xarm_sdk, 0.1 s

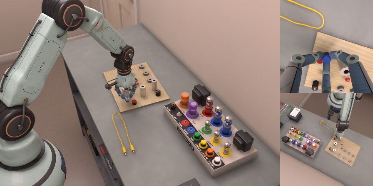R 458 163 52, 1 1 -100, 34 94 1, 16, tips 0 -16 145, 14 8 145, -14 8 146. Base. Camera 84 -777 951, 32 68 -66, 89 -46 -4
arm.set_servo_cartesian([458.0, 162.6, 52.5, 179.6, 0.3, 160.3])
arm.set_gripper_position(97)
arm.move_thumb(0.0, -16.3, 145.2)
arm.move_index(14.1, 7.6, 145.3)
arm.move_middle(-13.8, 7.9, 145.6)
base.move(0.0, 0.0, 0.0)

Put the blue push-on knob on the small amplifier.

arm.set_servo_cartesian([475.6, 122.9, 80.4, 179.7, 0.1, 158.4])
arm.set_gripper_position(9)
arm.move_thumb(0.0, -8.0, 141.3)
arm.move_index(3.0, 1.4, 139.1)
arm.move_middle(-1.9, 1.6, 139.3)
